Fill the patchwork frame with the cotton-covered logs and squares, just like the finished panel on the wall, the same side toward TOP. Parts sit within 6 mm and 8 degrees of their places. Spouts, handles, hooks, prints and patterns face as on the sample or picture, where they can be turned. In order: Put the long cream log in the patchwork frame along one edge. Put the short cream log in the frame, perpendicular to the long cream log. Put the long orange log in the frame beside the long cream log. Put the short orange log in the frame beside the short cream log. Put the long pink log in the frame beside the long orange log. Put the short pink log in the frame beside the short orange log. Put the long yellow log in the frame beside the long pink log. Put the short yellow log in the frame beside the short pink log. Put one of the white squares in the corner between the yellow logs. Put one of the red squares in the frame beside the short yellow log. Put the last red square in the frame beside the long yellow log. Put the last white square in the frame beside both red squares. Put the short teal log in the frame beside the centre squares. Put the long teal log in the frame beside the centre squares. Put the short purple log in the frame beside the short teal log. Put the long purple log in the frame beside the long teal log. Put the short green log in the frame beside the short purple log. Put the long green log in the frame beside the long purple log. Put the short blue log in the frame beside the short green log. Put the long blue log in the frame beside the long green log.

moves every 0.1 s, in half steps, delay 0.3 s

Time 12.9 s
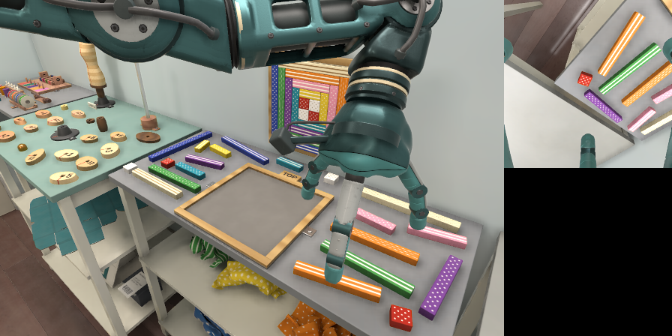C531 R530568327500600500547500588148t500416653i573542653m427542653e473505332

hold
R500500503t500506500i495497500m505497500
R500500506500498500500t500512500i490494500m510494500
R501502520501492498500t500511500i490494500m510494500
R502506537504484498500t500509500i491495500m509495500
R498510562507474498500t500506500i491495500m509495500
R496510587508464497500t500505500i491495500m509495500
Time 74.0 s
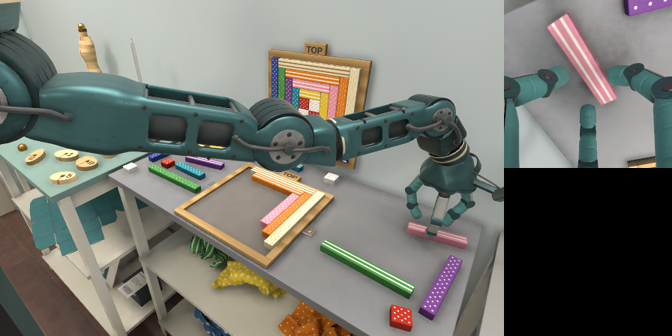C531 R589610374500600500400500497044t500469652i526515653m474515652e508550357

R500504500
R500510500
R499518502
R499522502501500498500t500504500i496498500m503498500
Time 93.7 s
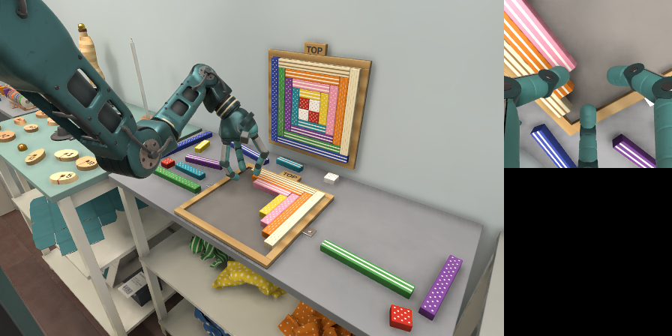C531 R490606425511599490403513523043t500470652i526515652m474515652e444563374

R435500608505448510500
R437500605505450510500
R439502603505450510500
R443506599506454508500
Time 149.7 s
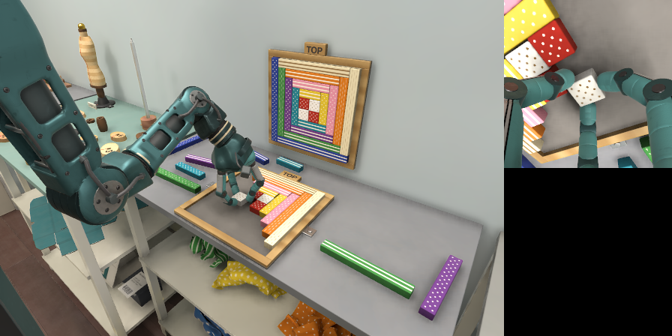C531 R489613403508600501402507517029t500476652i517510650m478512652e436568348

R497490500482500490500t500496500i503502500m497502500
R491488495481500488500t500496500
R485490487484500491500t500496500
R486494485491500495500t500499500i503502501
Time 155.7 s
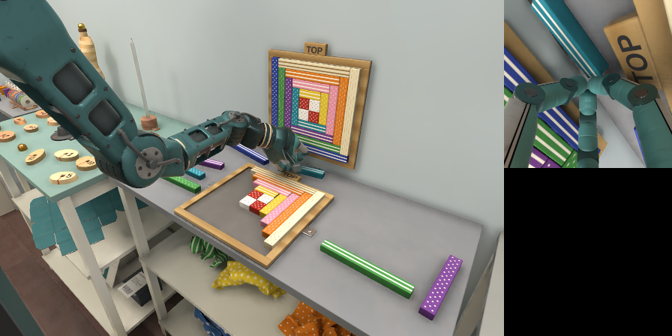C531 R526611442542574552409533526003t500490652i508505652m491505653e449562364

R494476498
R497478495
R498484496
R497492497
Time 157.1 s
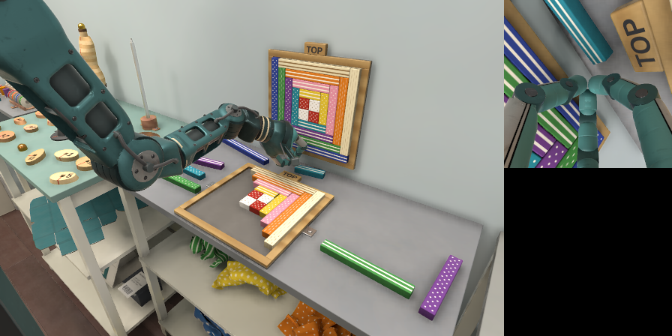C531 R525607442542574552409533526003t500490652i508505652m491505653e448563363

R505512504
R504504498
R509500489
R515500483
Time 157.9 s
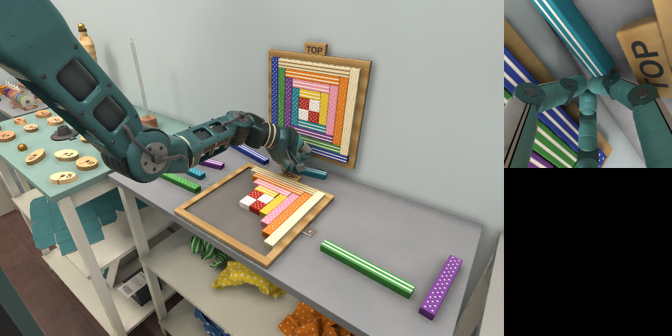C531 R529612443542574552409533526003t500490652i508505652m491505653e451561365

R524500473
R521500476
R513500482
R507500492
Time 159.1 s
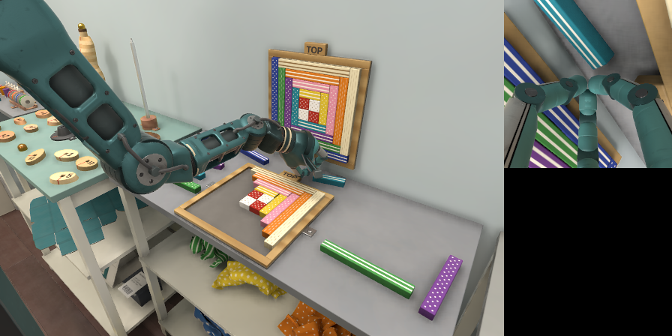C531 R537609433542574552409533526003t500490652i508505652m491505653e452562360

R500500500
hold
hold
R500500500497500500500
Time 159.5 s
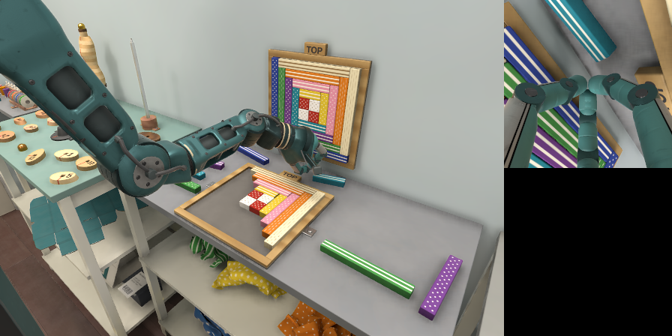C531 R536607433542574552409533526003t500490652i508505652m491505653e451563359

R500500500496500502500
R501500498493500505500
R501498498491500508500
R501500498491500508500
R501502498493500508500
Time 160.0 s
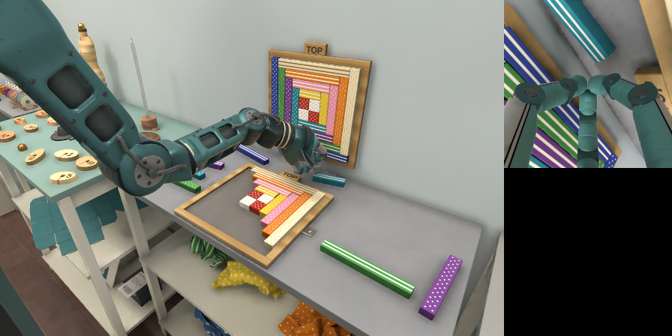C531 R536607432541576550409533525003t500490652i508505652m491505653e451563359

R501502498495500506500
R500500500
hold
hold
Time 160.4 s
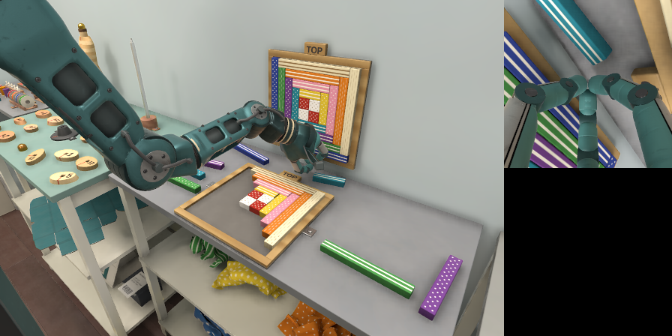C531 R536608432537581546407529524003t500490652i508505652m491505653e453561361

hold
R503502500
R504508501
R506516502501500498500
R506524505
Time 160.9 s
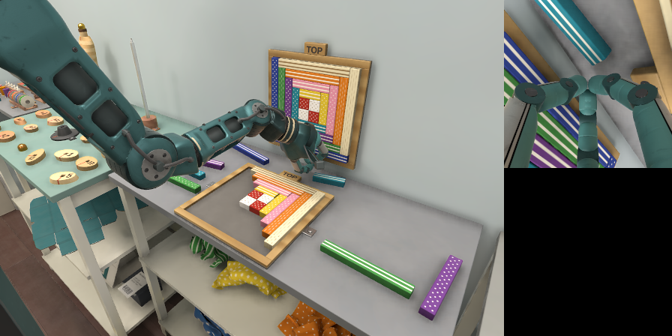C531 R536608432537581545407529523003t500490652i508505652m491505653e454561362

R506522505
R505514504
R504506498
R505500494
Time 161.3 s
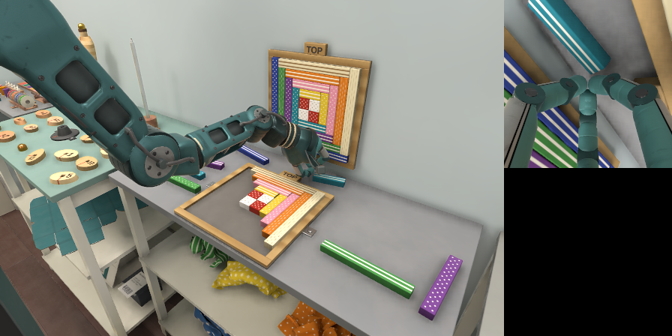C531 R537612433537581546407529523003t500490652i508505652m491505653e455561363

R515498486
R521500479
R527500473
R528500471
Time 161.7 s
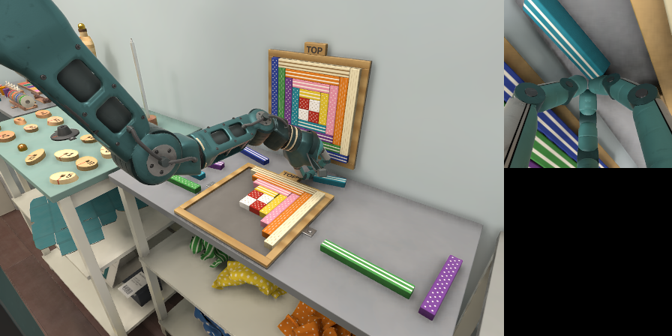C531 R538613432537581546407529523003t500490652i508505652m491505653e456560363

R529498473
R528500471
R523500477
R515500483
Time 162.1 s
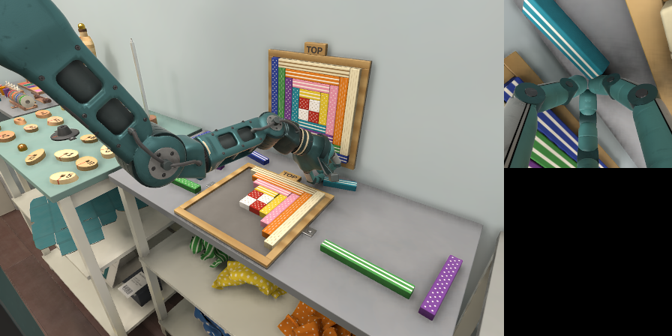C531 R544613427537581546407529523003t500490652i508505652m491505653e458560361

R507500492
R501500498500502500500
R496498502
R492492503
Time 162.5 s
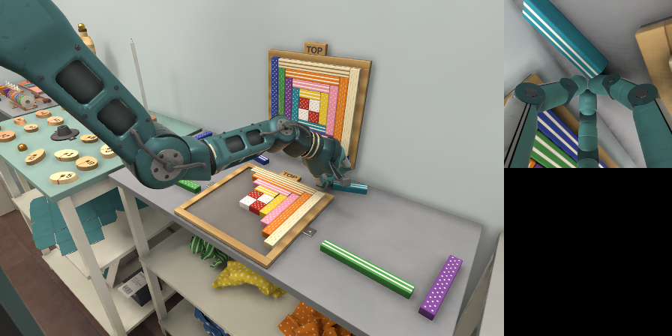C531 R549613422537581546407530523003t500490652i508505652m491505653e460560360

R492482501
R494472495
R497480495
R498492496
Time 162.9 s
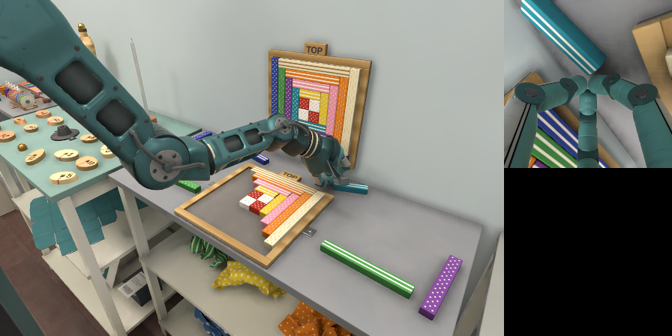C531 R548612423538581545408530524003t500490652i508505652m491505653e459560360

hold
hold
hold
R503498500497498500500t500494500i505503500m495503500
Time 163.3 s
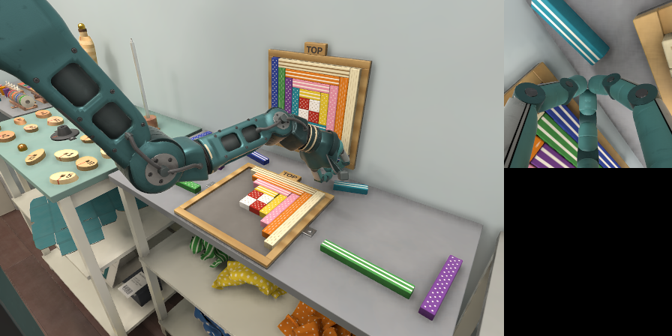C531 R547608422538581545408530524003t500490652i508505652m491505653e458561359

R505498497494496500500t500489500i510506500m490506500
R514498493489492504500t500484500i514508500m486508500
R522500490483490507500t500485500i514508500m486508500
R531498490476486509500
R533500487471482512500m495503500
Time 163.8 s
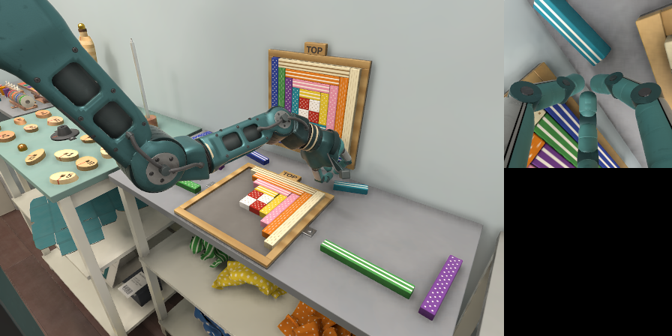C531 R547608421537582544407530522012t500485652i512507652m488507652e458560359

R534498485471480512500t500499500
R533498487474480512500
R528498487477484511500
R522498490482486508500
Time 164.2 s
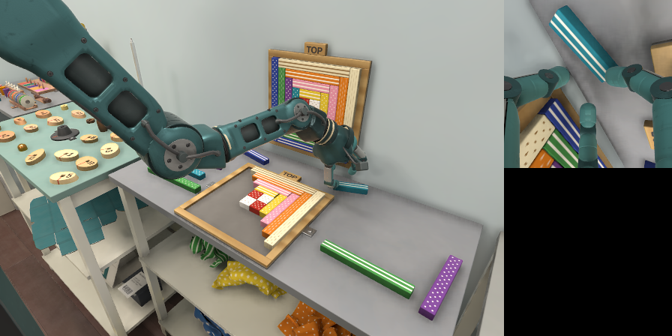C531 R553608419527590533404526508042t500470652i525514652m475515652e467555362

R514500493490492505500
R505502497496496502500
hold
R500500500
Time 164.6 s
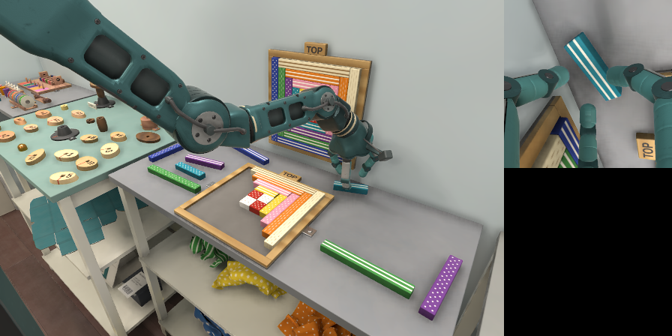C531 R559608416517596520402519492043t500470652i526515652m474515652e477547367

hold
hold
R500504500
R500508503500502503500
R502516504
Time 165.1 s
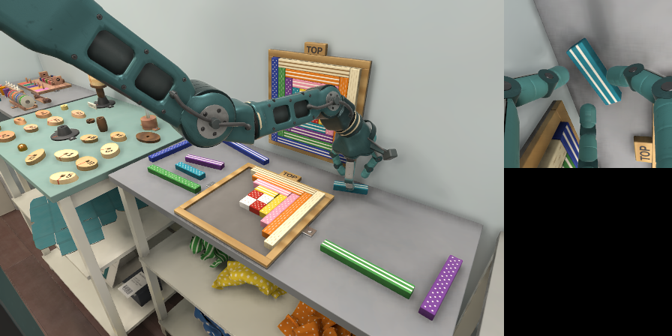C531 R560608416516597519402518489043t500470652i526515652m474515652e478546367

R503522505
R503520505
R502512501
R498506496
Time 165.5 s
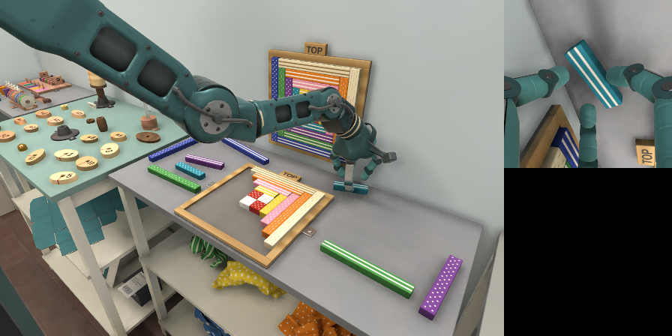C531 R560611416515597519402517490043t500470652i526515652m474515652e480544368

R494502492
R488500484
R480500477
R480500477
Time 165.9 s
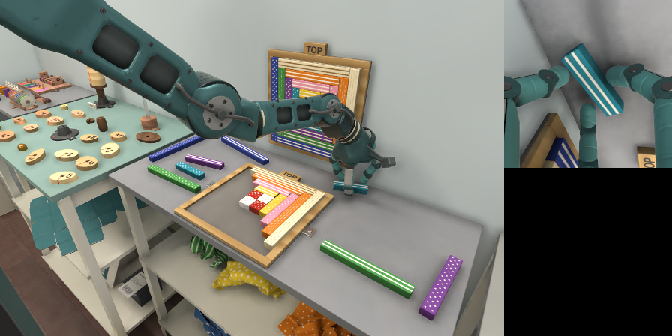C531 R560613416515597519402517490043t500470652i526515652m474515652e481543369

R485500481
R492498488
R497496495
R500484500
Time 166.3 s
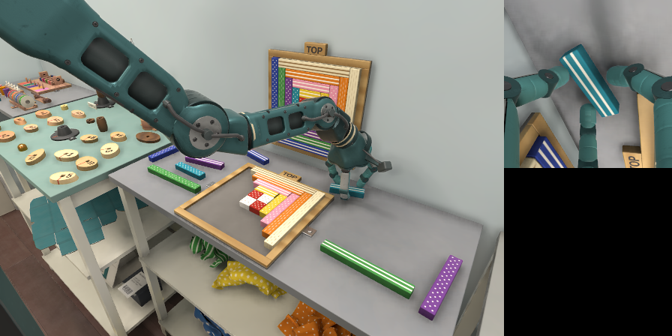C531 R556613412515597519402517490043t500470652i526515652m474515652e476549365

R502474501
R500474503
R500482503499498502500
R500492503493496505500
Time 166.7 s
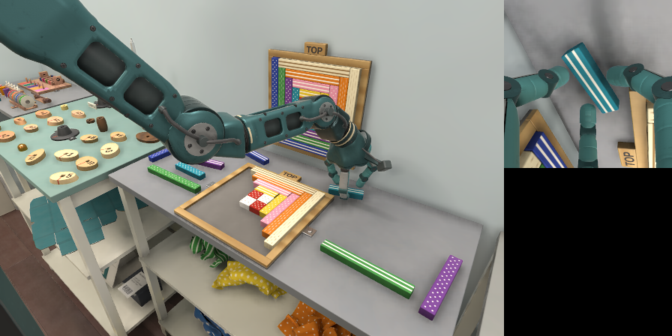C531 R556611411515597519402517490043t500470652i526515652m474515652e474551363

R503498503486494509500
R503502505481492513500
R500502506478490516500
R500506506481492515500
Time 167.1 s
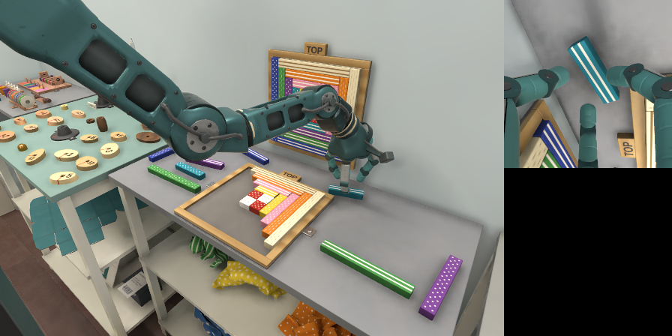C531 R555608411512598516402514488043t500470652i526515652m474515652e475550364

R500508503487494512500
R500506500
R500504500
R498502499500500500500
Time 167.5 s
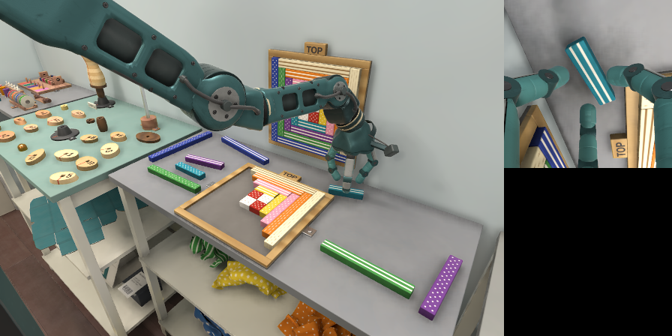C531 R555609412501600502402501481043t500470652i526515652m474515652e483540371

hold
R500500500
hold
hold
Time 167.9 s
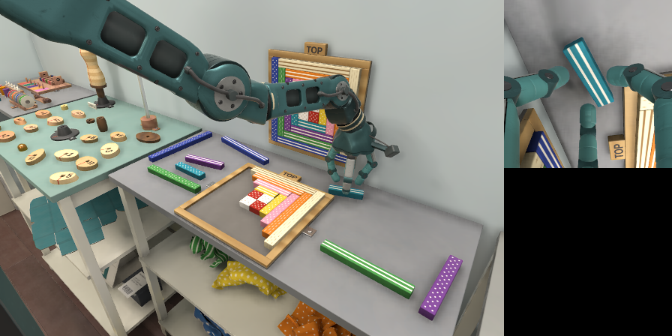C531 R555610412500600500402500480043t500470652i526515652m474515652e485537372

R502500501500502500500
R502504501500504500500
R503514503498506499500
R505522504498508499500t500503500i498499500m502499500
R503520503t500508500i493496500m507496500
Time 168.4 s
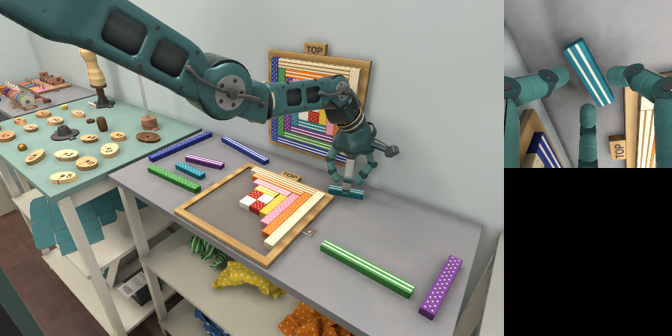C531 R555610412499600500402500481043t500470652i526515652m474515652e485537372

R502516501t500501500i498499500m502499500
R500510500t500505499i494496498m507496498
Rt500504500i500500501m503498500
Ri501500500m504498500
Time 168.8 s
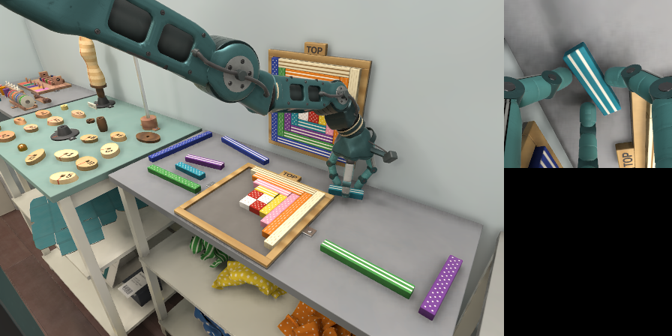C531 R556614412500600500401500485035t500475652i523513652m477513653e488531375

Rt500504500m499501500
R500496500t500502499i496498499m503498499
R498488499t500505497i492495497m506496497
R494474495t500507496i488493495m510494495
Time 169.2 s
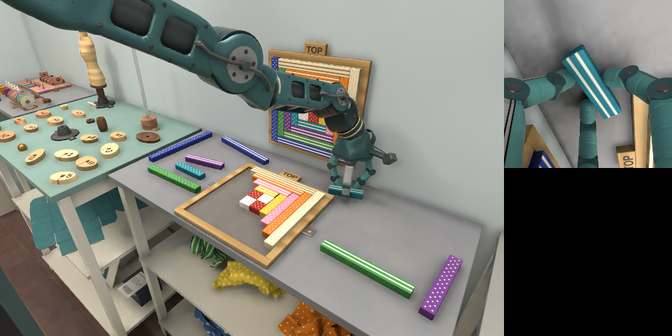C531 R556615412500600500401500485031t500477653i522513652m480511652e490528376

R487462491t500504498i492496497m505497498
R468460488500504500500t500504498m505497498
R448466483500508500500t500505498i491495496
R422480474500512500500t500506498i490494496m507496497
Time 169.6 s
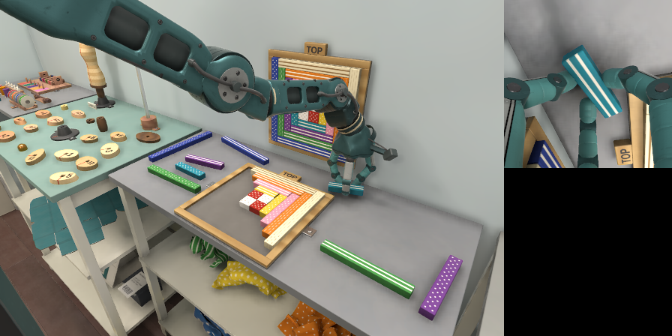C531 R555611412500600500401500485026t500479651i521512652m483510651e486534374

R402492467500514500500
R388498460499516502500
R384500459499516502500
R383500458499518502500
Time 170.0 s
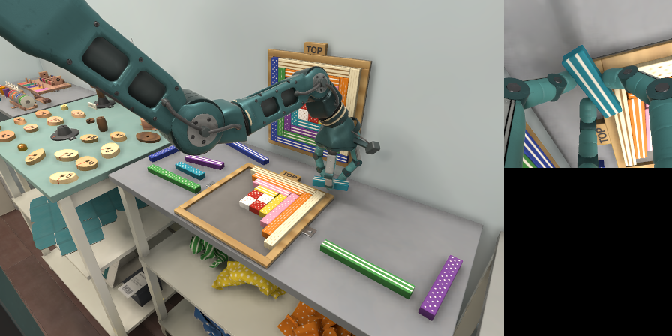C531 R542605407501600500400501491026t500479651i521512652m483510651e474549367

R381502457499518502500
R383504458500518500500
R385506458500516500500
R406510465499514502500
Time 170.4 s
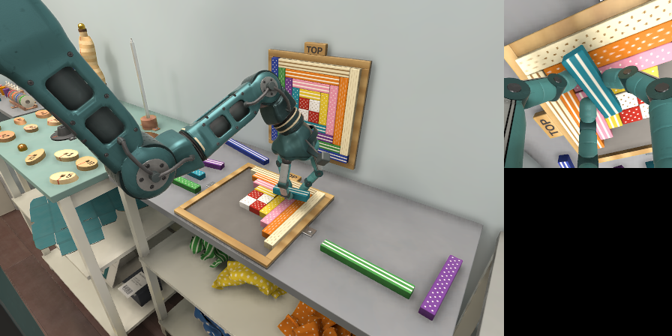C531 R518605398501600500400501503026t500479651i521512652m483510651e454562357

R432516475500510503500
R462516488500506503500
R486512495t500503498i493496497m504498498
R497506500
